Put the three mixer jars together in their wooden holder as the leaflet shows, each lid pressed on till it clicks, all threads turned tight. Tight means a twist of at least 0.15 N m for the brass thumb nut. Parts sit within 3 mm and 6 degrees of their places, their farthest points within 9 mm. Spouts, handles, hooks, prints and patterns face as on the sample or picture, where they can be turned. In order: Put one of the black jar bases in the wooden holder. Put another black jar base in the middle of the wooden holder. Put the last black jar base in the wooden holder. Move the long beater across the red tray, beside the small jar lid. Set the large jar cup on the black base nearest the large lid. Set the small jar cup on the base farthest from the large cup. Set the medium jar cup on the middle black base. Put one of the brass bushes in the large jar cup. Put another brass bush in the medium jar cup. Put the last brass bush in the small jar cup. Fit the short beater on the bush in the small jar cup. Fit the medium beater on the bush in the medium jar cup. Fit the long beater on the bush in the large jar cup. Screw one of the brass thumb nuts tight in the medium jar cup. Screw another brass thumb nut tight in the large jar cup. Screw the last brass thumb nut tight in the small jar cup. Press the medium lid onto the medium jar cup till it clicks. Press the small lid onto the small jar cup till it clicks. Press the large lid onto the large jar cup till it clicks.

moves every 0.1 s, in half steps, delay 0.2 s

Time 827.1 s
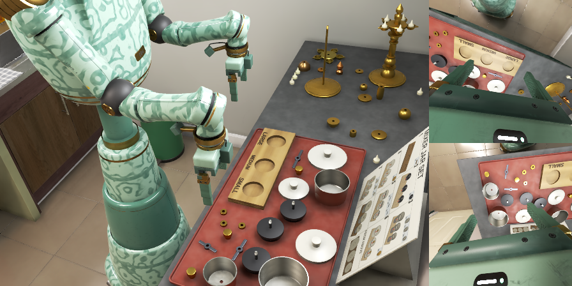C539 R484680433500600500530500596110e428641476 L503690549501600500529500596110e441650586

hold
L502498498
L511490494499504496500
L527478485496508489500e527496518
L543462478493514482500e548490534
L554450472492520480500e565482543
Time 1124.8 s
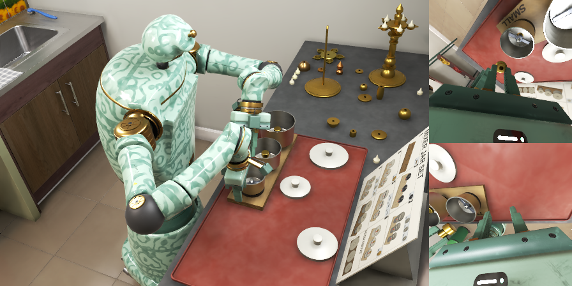C539 R498726471504599514472514405041e443685419 L505717499486582445596525514017e531702591

R505480505539502489500 L504486491478512496500
R505480505537500489500 L504486491478512496500
R507480505537500489500 L506486491478512496500e487540502
R509478506539500487500 L506486491478512496500
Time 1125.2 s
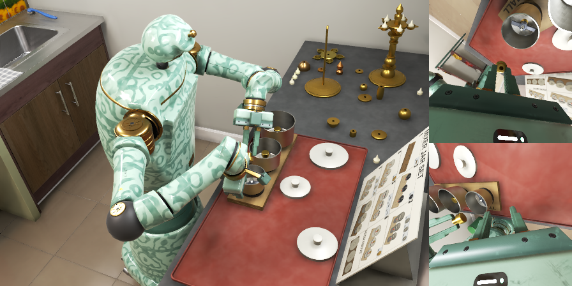C539 R500722472512591541474542413041e431688417 L506714496483573434597524501017e529710593

R511478506539500487500 L506488489479510494500
R511478506539502487500 L506486489479510494500
R512478511539502489500 L506486491477510493500
R512480511537500489500 L506488491477508493500
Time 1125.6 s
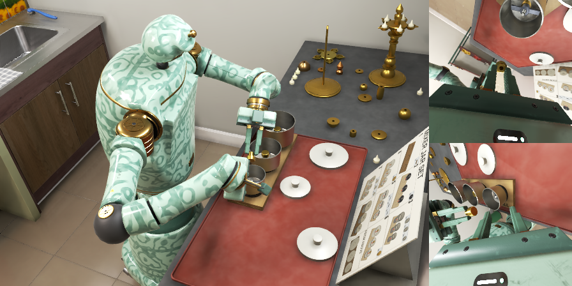C539 R502718473519575564479566428041e424689417 L508711494479563425597520490017e527718594

R514482511535500488500 L506488491479508494500
R510486510526500491500e500512502 L505490493484506497500
R505492507515498495500e500526502 L503494496490504498500
R501494504511500498500e502536502 L500496498494502499500
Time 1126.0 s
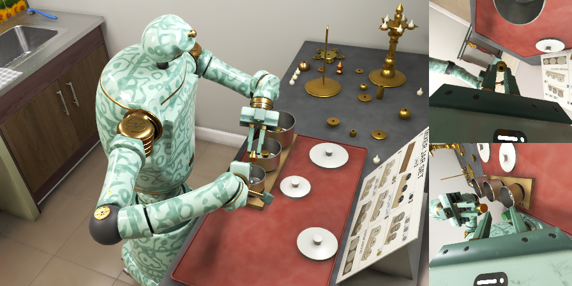C539 R505714475524554580484584448041e420690417 L509708492477552418597513481017e524724594

R502496502511500498500e502536502 L500496498494502497500
R502498502509500498500e502534502 L500500498494502497500
R504494503509500498500e499532504 L502498498494502499500
R501494504509500498500e501530504 L500496498494502499500
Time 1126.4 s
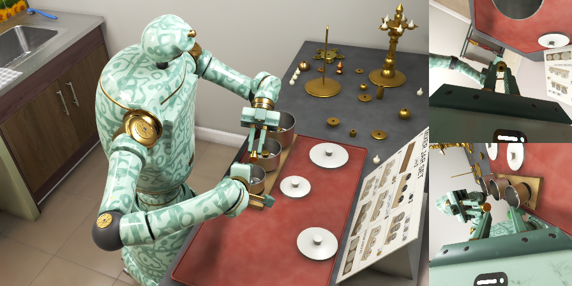C539 R505713475525547585487588455041e421696417 L510708492476549416597511478017e523727594

R502494502509500498500e501528504 L500494498
R505494505515500495500e502548509 L503496496492502498500
R510490510526500493500e509578518 L505492493485504495500
R511488514534500490500e515602529 L506494491479506492500
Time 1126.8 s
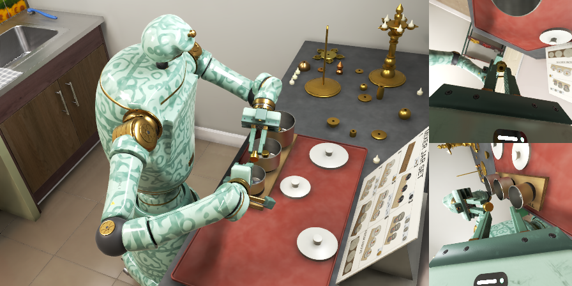C539 R506712476526541587488591461041e421703418 L510707491475546415597509477017e522728594

R513486515537500489500e519608540 L508498491477506491500
R511486514537500487500e519604549 L505500495483504495500
R507488516537500489500e518596554 L500500498490502498500
R506494513530500492500e513574547
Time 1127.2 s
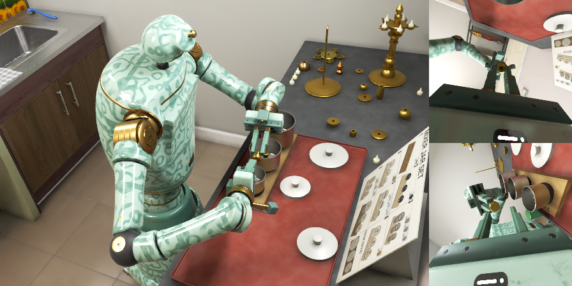C539 R508709478528517594495599484041e424721424 L512707489474535410596501472017e518734594

Re509540526
R506500501
hold
hold
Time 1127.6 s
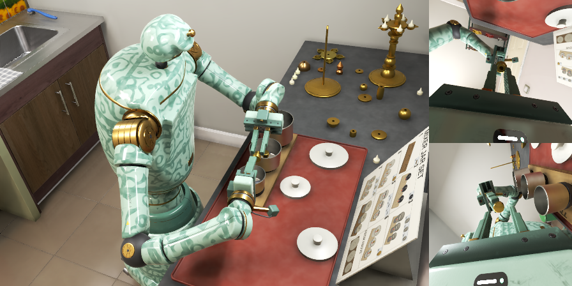C539 R509708480529500596500600500041e427736433 L511706489473532409596499472017e516736594

hold
hold
R506500499
R507500497
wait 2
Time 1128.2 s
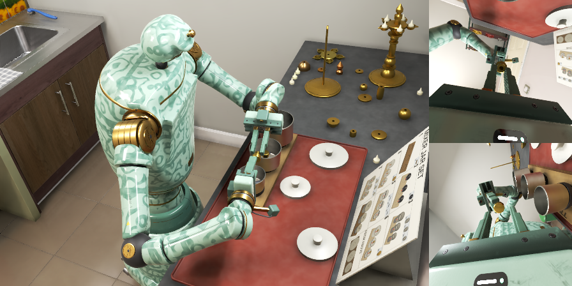C539 R509708480529500596500600500041e427736433 L511706489473532409596499472017e517736594

hold
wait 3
Le509490508
L500502498e531466528
Le547444544
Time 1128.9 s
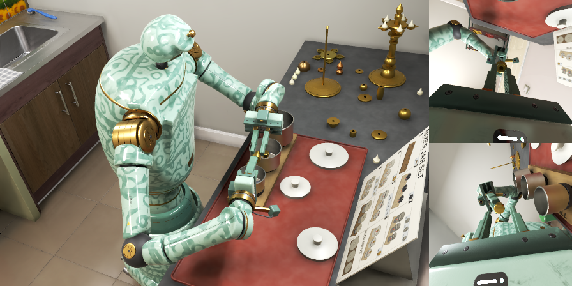C539 R509708480529500596500600500041e427736433 L511707489473532409596500471017e517735594

Le548432546
Le543430543
Le539426538
Le531430530
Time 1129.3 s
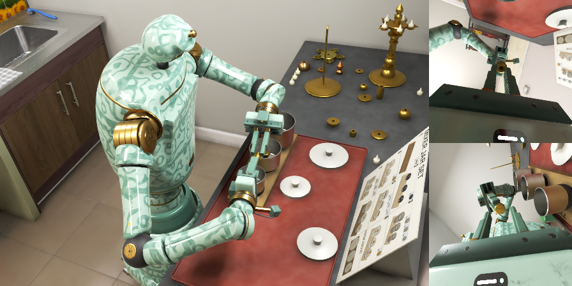C539 R510708480529500596500600500041e427736433 L511707489473533409596500472017e524726601

hold
L500498502
hold
hold
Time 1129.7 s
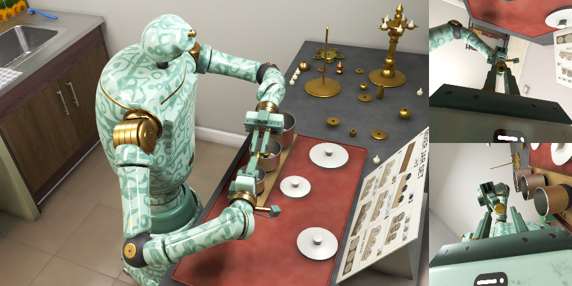C539 R510708480529500596500600500041e427736433 L512707489473533409596500472017e530713607

hold
R502498513
R506496524
R510496531
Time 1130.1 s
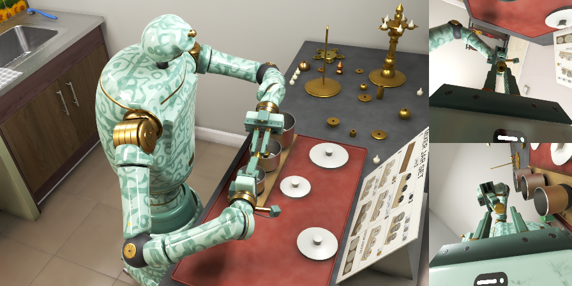C539 R510708480529500596500600500041e427736433 L512707489473533409596500472017e530714607

R510498531
R507498526
R503498517
R500498508
